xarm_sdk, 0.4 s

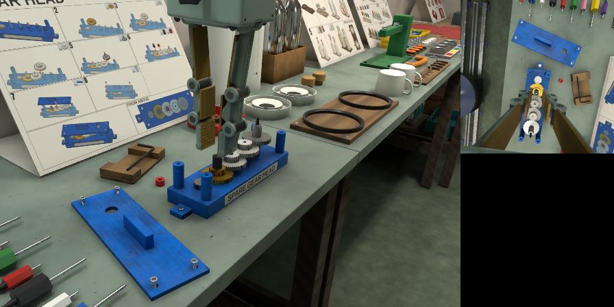R 815 329 94, 0 0 -100, 100 3 0, 27. Base. Camera 464 774 331, 53 -73 -42, -80 -60 4
arm.set_servo_cartesian([815.3, 328.7, 94.4, 179.8, -0.1, 91.5])
arm.set_gripper_position(132)
base.move(0.0, 0.0, 0.0)

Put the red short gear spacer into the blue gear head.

arm.set_servo_cartesian([865.0, 356.4, 99.0, 180.0, 0.0, 91.4])
